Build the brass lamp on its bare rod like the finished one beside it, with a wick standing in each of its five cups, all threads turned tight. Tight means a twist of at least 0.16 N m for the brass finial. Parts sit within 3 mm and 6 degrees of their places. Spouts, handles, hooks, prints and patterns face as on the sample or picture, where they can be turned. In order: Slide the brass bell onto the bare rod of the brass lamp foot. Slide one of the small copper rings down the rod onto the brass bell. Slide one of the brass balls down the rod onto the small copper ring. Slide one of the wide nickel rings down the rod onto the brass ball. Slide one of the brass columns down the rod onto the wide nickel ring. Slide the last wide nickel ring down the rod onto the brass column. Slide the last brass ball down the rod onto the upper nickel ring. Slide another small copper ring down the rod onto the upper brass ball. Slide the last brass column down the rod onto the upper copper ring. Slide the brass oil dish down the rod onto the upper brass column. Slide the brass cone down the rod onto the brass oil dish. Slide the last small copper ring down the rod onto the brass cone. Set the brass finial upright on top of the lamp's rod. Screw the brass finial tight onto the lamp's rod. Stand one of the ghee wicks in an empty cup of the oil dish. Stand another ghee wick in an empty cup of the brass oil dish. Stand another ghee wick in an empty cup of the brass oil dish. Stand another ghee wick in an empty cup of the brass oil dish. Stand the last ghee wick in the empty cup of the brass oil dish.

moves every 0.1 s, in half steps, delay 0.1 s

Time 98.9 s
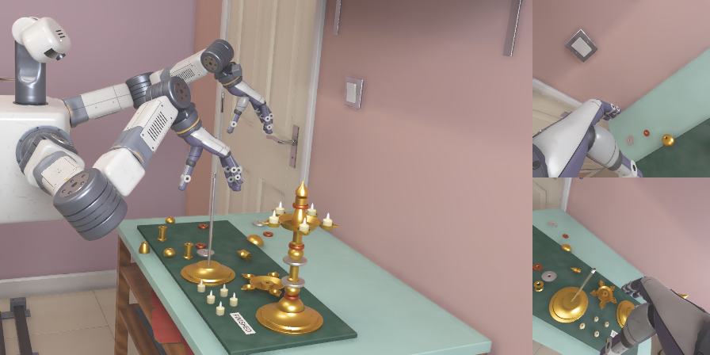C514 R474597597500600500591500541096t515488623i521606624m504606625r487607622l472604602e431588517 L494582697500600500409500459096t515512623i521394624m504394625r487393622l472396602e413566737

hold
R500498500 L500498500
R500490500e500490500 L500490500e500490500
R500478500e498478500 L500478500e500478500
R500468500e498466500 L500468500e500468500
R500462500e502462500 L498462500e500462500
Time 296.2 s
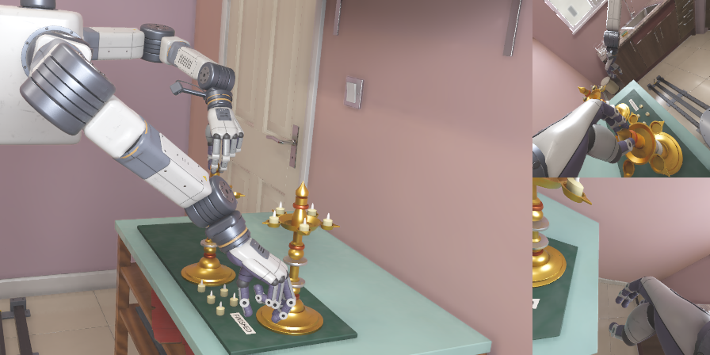C514 R508631515500600500599500490034t515522624i524571625m506572626r490540566l479539560e434534470 L476592622500600499467501594015t522469624i524438626m505440624r490459558l479459553e424529711

Lt494487496i499508497m500504498r500500499
Lt501500500i500501500m500501500r500501501l500500501
Lt500502500i500498500m500498500
Lt500504500i500496500m500496500
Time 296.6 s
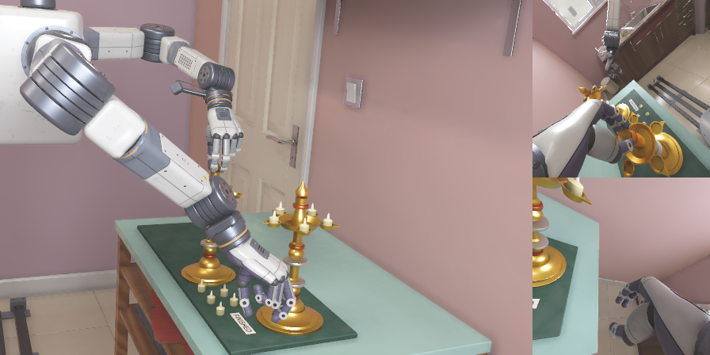C514 R508631515500600500599500490034t515522624i524571625m506572626r490540566l479539560e434534470 L476592622500600499467501595017t523471625i525437626m505440625r491459557l478459552e424529711

Lt497509500i500488500m500489500r500500502l500500502
Lt494510499i499490499m501488500r500500504l501502503
Lt494506500i499494500m501492501r500501504
Lt495501500r500500505l500500502
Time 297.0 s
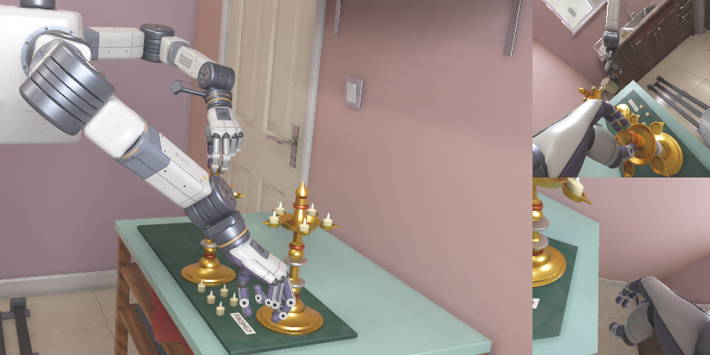C514 R508631515500600500599500490034t515522624i524571625m506572626r490540566l479539560e434534470 L476592622500600499468501595038t518480624i524427625m506428625r491460561l479461555e424529711

Ll500500502
Li500501500r499499503
L500500500500490500500t499499500l501501503
L500498502502470500500r500500502l500500502e496464501
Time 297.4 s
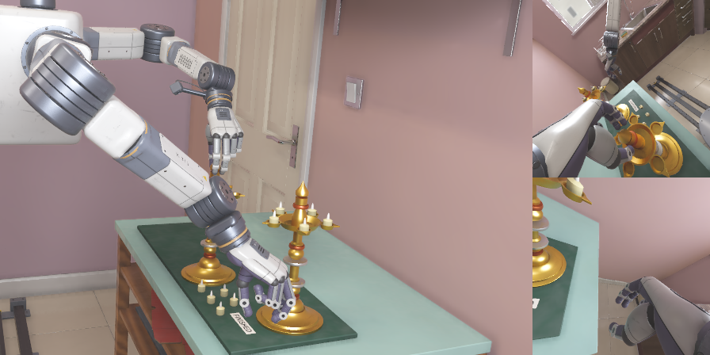C514 R508631515500600500599500490034t515522624i524571625m506572626r490540566l479539560e434534470 L476592622500600499467501594037t516479625i524427626m506427626r490460565l479461557e424529711

L500496502502454500500r500500501l500500502
L500496500500442500500e496458497
L498498498500438500500e497504504
L498496498500428500500e501554508
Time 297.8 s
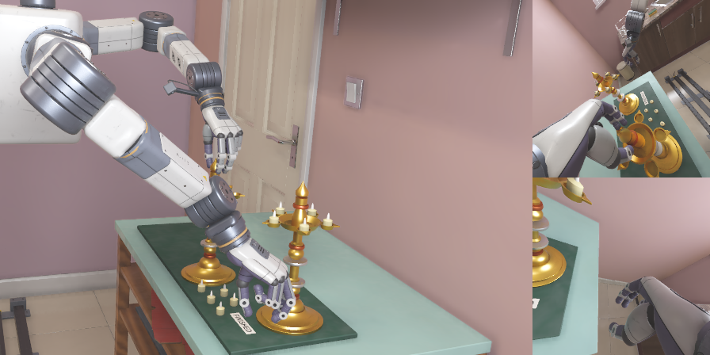C514 R508631515500600500599500490034t515522624i524571625m506572626r490540566l479539560e434534470 L476591622500600500432500574036t515479625i524428626m506427626r490460566l478461560e423522711

L502496500500414500500e513564494
L504494503500416498500
L502494498500432498500
L500498498500456500500
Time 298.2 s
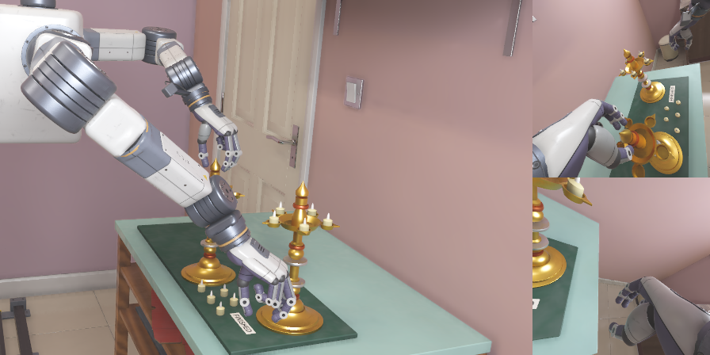C514 R508631515500600500599500490034t515522624i524571625m506572626r490540566l479539560e435533470 L476591623500600500405500531036t515479625i524428626m506427626r490460566l478461560e425531710

hold
L502500500500496500500
hold
hold
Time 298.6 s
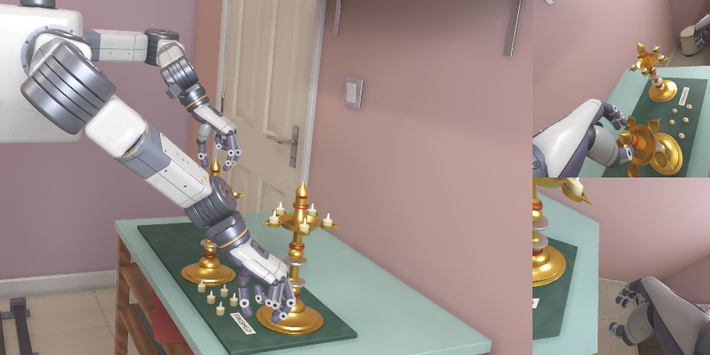C514 R508631515500600500599500490034t515522624i524571625m506572626r490540566l479539560e435533470 L476590622500600500401500517036t515479625i524428626m506427626r490460566l478461560e428532707

Rt500499500i500502500m500499499
Rt500492501i499510502m499490494
Rt500480502i496523502m499476477
Rt500471500i494526500m500475462
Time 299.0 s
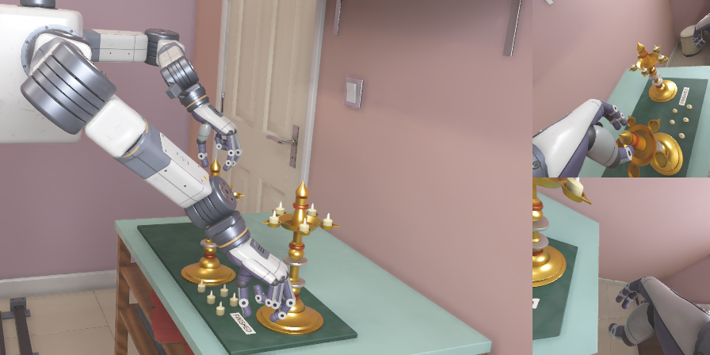C514 R508631515500600500599500490038t515518625i523577627m506566622r490540566l479539560e435533470 L476590622500600500402500517036t515479625i524428626m506427626r490460566l478461560e428532707

Rt500473497i493524496m500484462
Ri495513496m500494475
Rm501498489
Rm501499494
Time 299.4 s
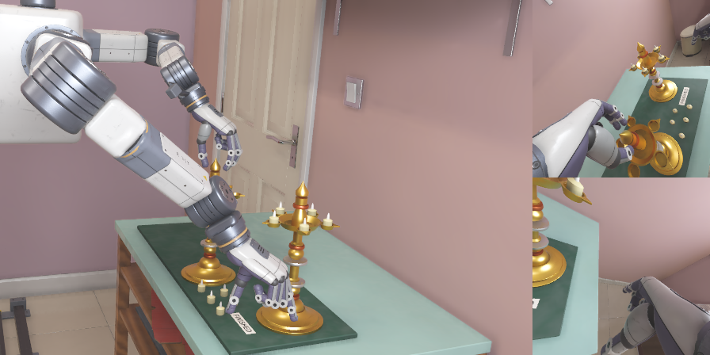C514 R508631515500600500599500490070t515489623i516604624m505544580r490540566l479539560e435533470 L476590622500600500402500517036t515479625i524428626m506427626r490460566l478461560e428531707

Rm501500495
hold
R497500506t500516502i499483502 L498494502
R491502517 L498482500
